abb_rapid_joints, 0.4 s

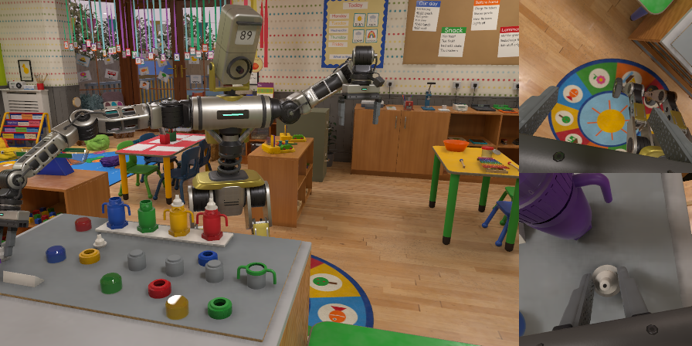R joints 83 79 -121 46 -54 41 -20, 386 -718 34, 34 -15 -93, -40 -92 0, 29. L joints -1 118 20 105 123 -99 23, 337 386 370, 0 0 -100, 0 -100 0, 110. Torso joints 420. Base. Camera 1593 -222 571, -94 20 -27, 21 98 0
T_ROB_R: MoveAbsJ [82.7,78.6,-121.2,46.5,-54.1,41.1,-20.2], vmax, fine, tool0;
T_ROB_R: g_MoveTo 29.4;
T_ROB_L: MoveAbsJ [-0.7,118.4,20.4,104.8,122.9,-99.4,23.0], vmax, fine, tool0;
T_ROB_L: g_MoveTo 110.0;
Set_torso [419.9];
Set_base [0.0,0.0,0.0];

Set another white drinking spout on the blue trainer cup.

T_ROB_R: MoveAbsJ [83.7,79.3,-121.4,47.6,-55.5,41.3,-19.2], vmax, fine, tool0;
T_ROB_R: g_MoveTo 21.2;
T_ROB_L: MoveAbsJ [-0.7,118.4,20.4,104.8,122.8,-99.4,23.0], vmax, fine, tool0;
